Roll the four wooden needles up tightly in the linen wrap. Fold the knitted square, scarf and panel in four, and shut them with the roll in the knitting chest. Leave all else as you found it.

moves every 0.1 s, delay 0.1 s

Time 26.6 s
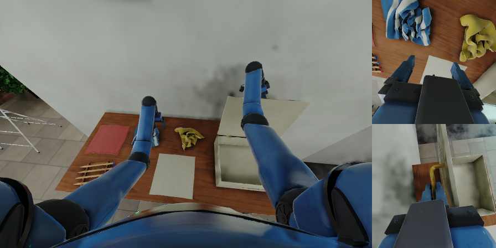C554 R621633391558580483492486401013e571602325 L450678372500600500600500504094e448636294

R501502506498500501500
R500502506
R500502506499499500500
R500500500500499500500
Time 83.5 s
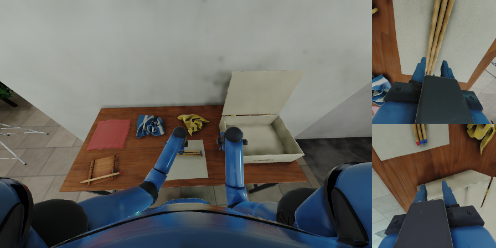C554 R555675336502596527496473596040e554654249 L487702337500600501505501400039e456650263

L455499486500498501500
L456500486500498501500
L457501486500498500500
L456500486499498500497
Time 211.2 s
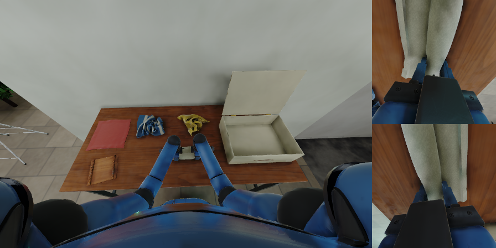C554 R520717337500600500495500600041e548652262 L483717334500600500505500400038e454652260

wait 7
R500499500 L500499500
R500498500 L500498500
R500497500 L500497500
R500496500 L500496499
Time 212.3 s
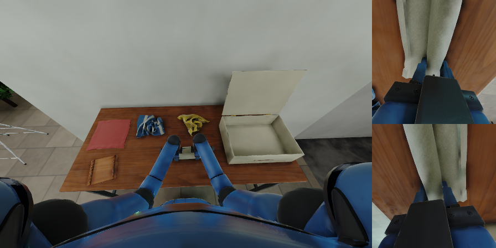C554 R520717337500600500495500600041e548652262 L483717334500600500505500400038e454652260

R500495500500501500497 L500495499
R500494500 L500494499
R500494500 L500494500500500500497
R500494500 L500494500
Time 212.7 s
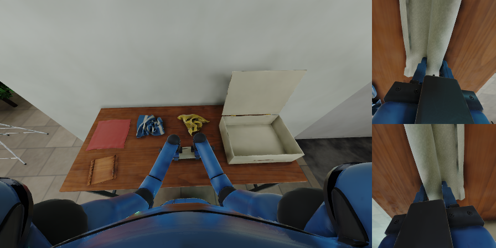C554 R520714337500600500496500600040e548652262 L483715334500600500505500400037e454652259

R500495500 L500495500
R500496500500500500497 L500495500500500500497
R500497500
R500498500500500500497 L500499500500500500497
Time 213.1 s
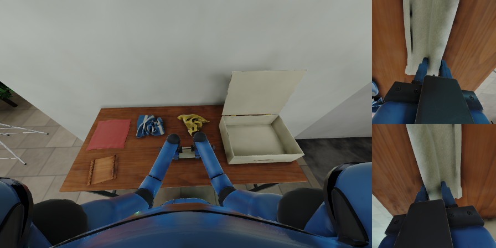C554 R520713337500600500496500600035e548652262 L483712334500600500505500400032e454652259

hold
R500500500500500500497 L500500500500500500497
hold
R500500500500500500497 L500500500500500500497
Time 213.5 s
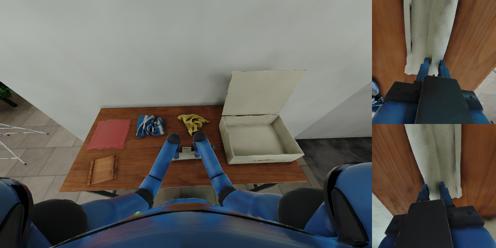C554 R520712337500600500496500600029e548652262 L483712334500600500505500400026e454652259

hold
R500500499500500500497 L500499500500500500497
hold
R500500500500500500497 L500500500500500500497
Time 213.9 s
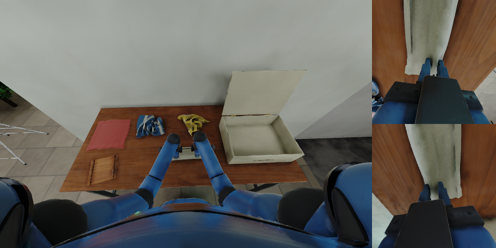C554 R520712337500600500496500600023e548652261 L483712334500600500505500400020e454652259

hold
R500499500500500500497 L500500500500500500497
hold
R500500500500500500497 L500500499500500500497
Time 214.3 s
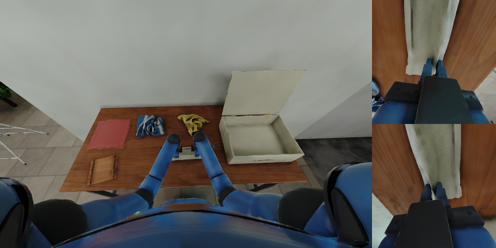C554 R520712337500600500496500600017e548652262 L483712334500600500505500400014e454652259

hold
R500500500500500500497 L500500500500500500497
L500500500
R500500499500500500497 L500500500500500500497
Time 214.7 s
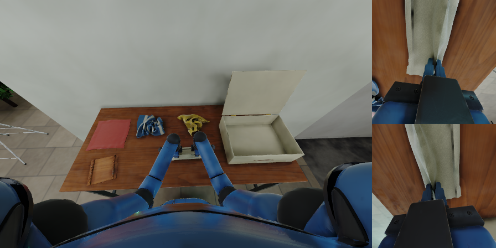C554 R520712337500600500496500600012e548652262 L483712334500600500505500400008e454652259

hold
R500501499500500500497
R500501500
hold
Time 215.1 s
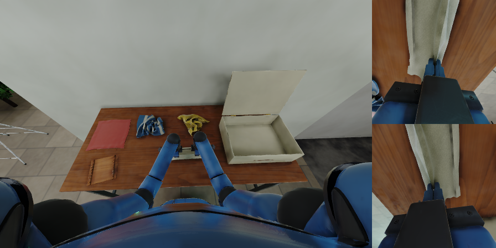C554 R520712337500600500496500600005e548652262 L483712334500600500505500400006e454652259

hold
hold
R500502500500500500507
hold
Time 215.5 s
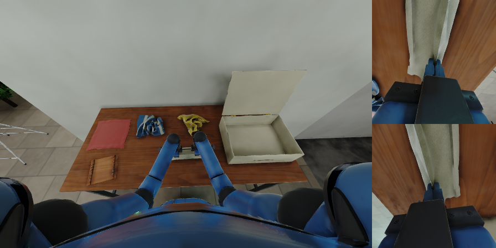C554 R520712337500600500496500600005e548652262 L483712334500600500505500400006e454652259

R500502499
hold
hold
hold
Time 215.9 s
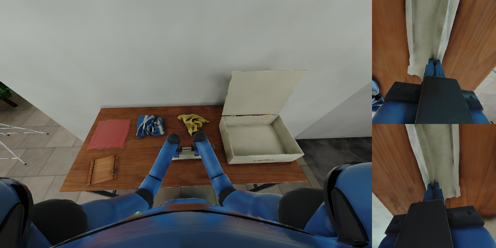C554 R520712337500600501496499600006e548652262 L483712334500600500505500400006e454652259

hold
hold
hold
R500502500499500500492 L500501500500500500497
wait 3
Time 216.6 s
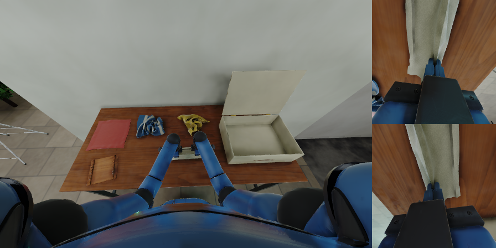C554 R520712337500600500496500600003e548652262 L483712334500600500505500400005e454652259

R500501499 L500500500
R500500500 L500499500
R500499500 L500498501
R500498500 L500497501
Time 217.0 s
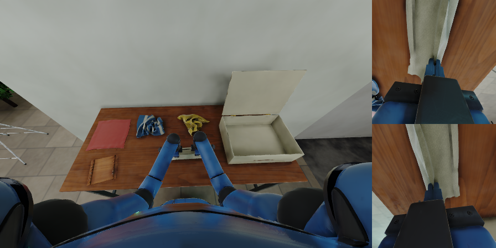C554 R520711337500600500496500600003e548652262 L483712334500600500505500400005e454652259

R500497500 L500496500
R500495500 L500495500
R500494500 L500494500
R500494500 L500494500
